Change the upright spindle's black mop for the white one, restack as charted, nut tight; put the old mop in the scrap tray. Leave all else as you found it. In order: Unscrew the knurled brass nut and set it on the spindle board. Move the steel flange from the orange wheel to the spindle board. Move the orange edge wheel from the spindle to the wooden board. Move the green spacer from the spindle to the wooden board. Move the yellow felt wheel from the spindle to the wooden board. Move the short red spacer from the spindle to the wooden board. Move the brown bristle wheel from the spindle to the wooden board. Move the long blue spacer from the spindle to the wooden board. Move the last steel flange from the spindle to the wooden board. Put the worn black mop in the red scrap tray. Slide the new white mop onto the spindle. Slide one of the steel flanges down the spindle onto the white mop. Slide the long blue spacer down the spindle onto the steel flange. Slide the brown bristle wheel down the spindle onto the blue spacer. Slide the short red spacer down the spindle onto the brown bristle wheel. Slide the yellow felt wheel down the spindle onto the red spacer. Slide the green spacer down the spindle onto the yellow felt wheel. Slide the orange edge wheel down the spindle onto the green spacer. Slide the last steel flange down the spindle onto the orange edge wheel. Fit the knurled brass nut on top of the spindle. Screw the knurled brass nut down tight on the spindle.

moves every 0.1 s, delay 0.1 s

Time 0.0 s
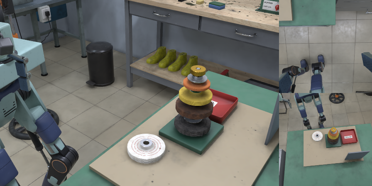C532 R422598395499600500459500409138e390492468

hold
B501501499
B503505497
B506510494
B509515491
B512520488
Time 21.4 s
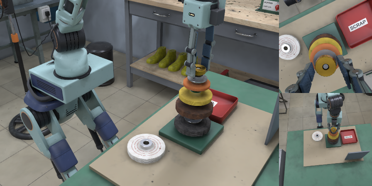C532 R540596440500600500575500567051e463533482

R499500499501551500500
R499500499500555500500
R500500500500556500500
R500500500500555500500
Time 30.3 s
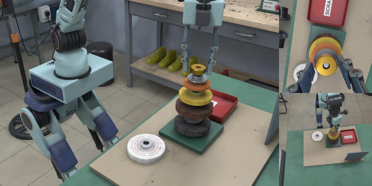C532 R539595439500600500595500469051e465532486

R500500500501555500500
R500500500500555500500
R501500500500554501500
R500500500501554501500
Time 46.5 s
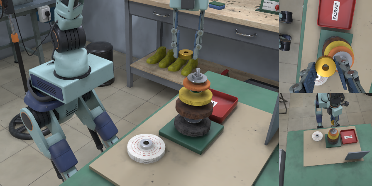C532 R531589449500600500594500467040e456524496

R488521513501538500500
R490520511500533500500
R493519509500528501500
R494517507501523500500
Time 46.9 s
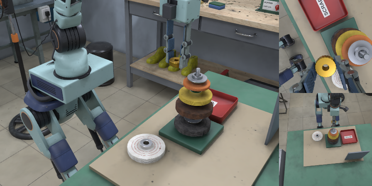C532 R526598455500600500563500422040e452521503

R495518505501521500500
R495523506500524500500
R495531508500529500500
R494539507500534500500
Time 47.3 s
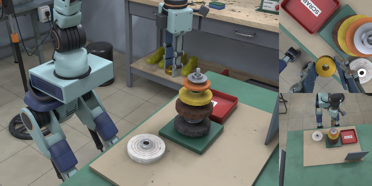C532 R524607458500600500531500405040e451520505

R494546506500538500500
R496551504500538500500
R498551502501536500500
R499547501501532500500
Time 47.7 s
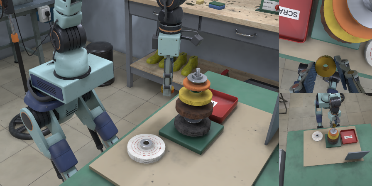C532 R521627461500600500478500403040e453521504

R500540501500526500500
R500529500499519500500
R500520500500513500500
R500513500
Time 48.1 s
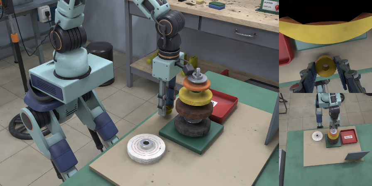C532 R521644461500600500442500419040e460524499

R500508500
R499503500
hold
R500501500500500500500
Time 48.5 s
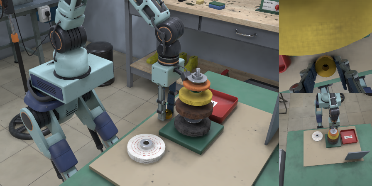C532 R521648461500600500437500422040e462525498

hold
R500500500
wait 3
R500500500500500500516
hold
hold
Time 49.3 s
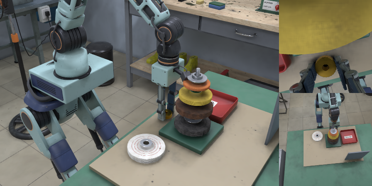C532 R521648461500600500437500422041e462525498

hold
hold
R500495500
R500489500
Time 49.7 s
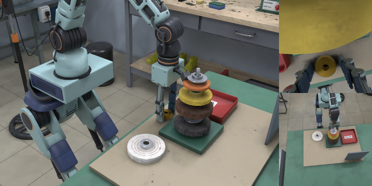C532 R521648461500600500437500422056e462525498

R500478499
R501467498500500500489
R503458495
R505454492
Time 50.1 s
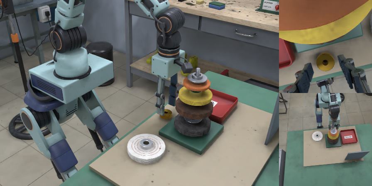C532 R521639460500600500437500422054e458523501

R508452488
R509451486
R509450485
R509450485
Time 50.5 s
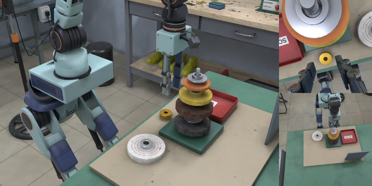C532 R525618456501600500437500422045e455522504

R509453485
R508458487
R506469490
R504481494
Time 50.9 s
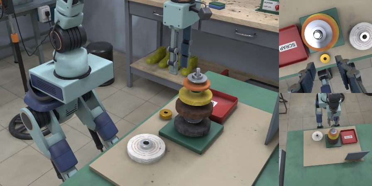C532 R528597450500600500437500422045e457523502

R502491497
hold
hold
hold
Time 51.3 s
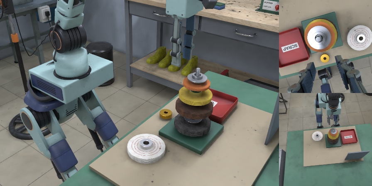C532 R529592448500600500437500422045e458523500

R504502497500500500494
R508503493
R515506488
R519509485
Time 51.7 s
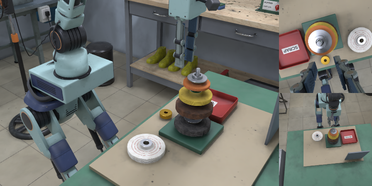C532 R532593446500600500437500422039e460524499

R518510485
R514509488
R509508493
R506509496
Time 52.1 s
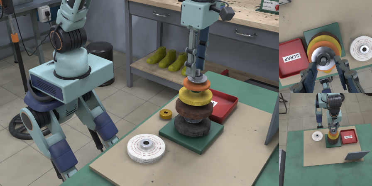C532 R539597440500600500437500422039e467530492

R503509499
R501508500
R500505500
hold
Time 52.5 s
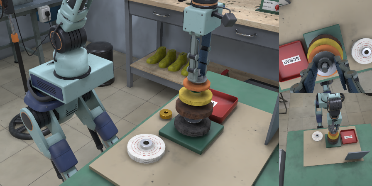C532 R540600440500600500437500422039e468531491

hold
R500501500
R500499500500500500490
R500499500500500500490
R500499500500500500463
hold
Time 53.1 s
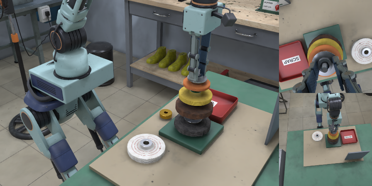C532 R540599440500600500437500422030e468530492

hold
hold
hold
hold
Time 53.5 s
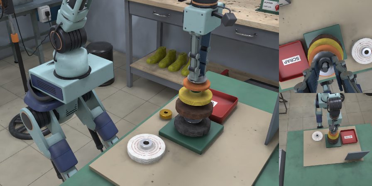C532 R540599440500600500437500422029e468530492

R500494499
R500486499
R499474500
R497467501
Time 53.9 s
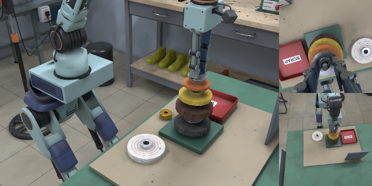C532 R540597439500600500437500422029e469531491

R491473502
R483486503
R473504505
R466519506
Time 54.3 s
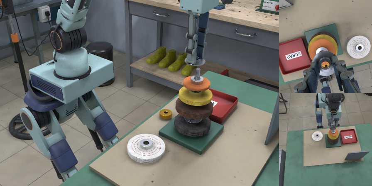C532 R536586440500600500437500422029e466529493

R463530506
R463536505
R467540505
R471543505
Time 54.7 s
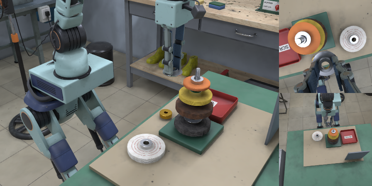C532 R520598443501600500437500422029e454522501

R477547504
R482549503
R487551502
R491551501
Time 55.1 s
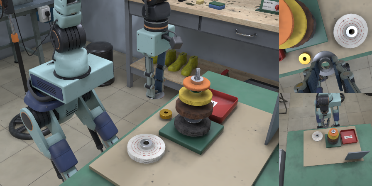C532 R510619445500600500437500422029e450521503

R495550500
R497546500
R499536501
R500524501
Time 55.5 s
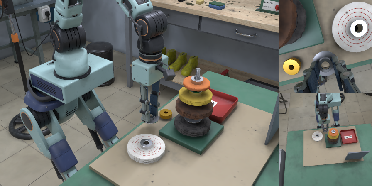C532 R507640445500600500437500422029e455523498

R500515500
R500510500
hold
hold
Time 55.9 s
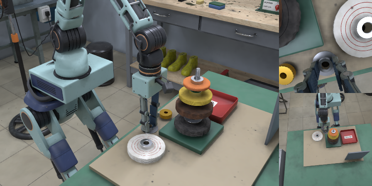C532 R507648445500600500437500422029e457525495

R500500500
hold
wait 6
R500500500500500500516
hold
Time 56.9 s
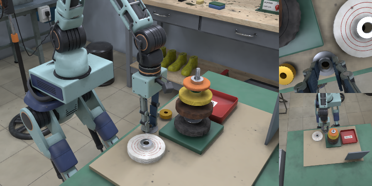C532 R507648445500600500437500422029e457525495

hold
hold
hold
R500497500
R500492500500500500505
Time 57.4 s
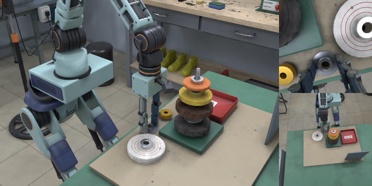C532 R507648445500600500437500422045e457525495

R503481500
R507470501
R512461502
R519456503
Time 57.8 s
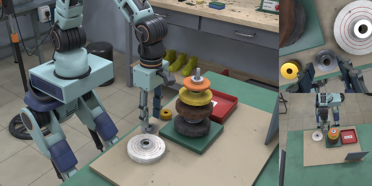C532 R508640445500600500437500422050e455523498

R522455503
R523454503
R523453503
R523453503
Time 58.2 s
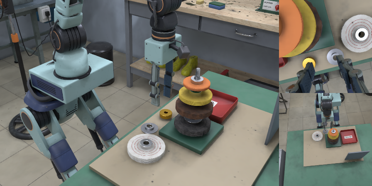C532 R517620446500600500437500422050e454522501

R522456503
R520461502
R516470502
R511480501
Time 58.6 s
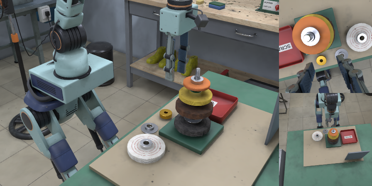C532 R526601447500600500437500422050e457523501

R505490500
hold
hold
R501501499
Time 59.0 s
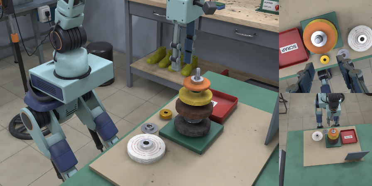C532 R529595448500600500437500422050e459524500

R504502496
R509504493
R516507487
R521509484
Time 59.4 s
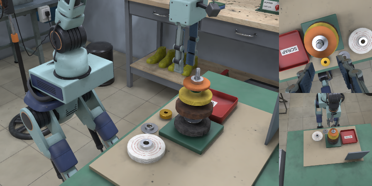C532 R532596446500600500437500422050e461525499

R518510485
R513510490
R507510494
R504510497
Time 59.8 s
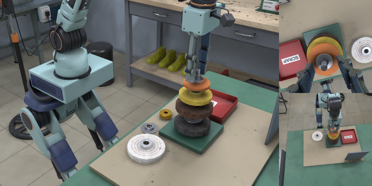C532 R539600440500600500437500422050e468530492

hold
R500501500
hold
R500500500
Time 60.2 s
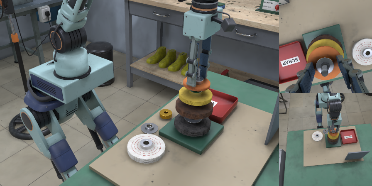C532 R540603440500600500437500422050e469531492

R500500500500500500460
R500500500500500500460
R500500500500500500460
R500500500500500500463
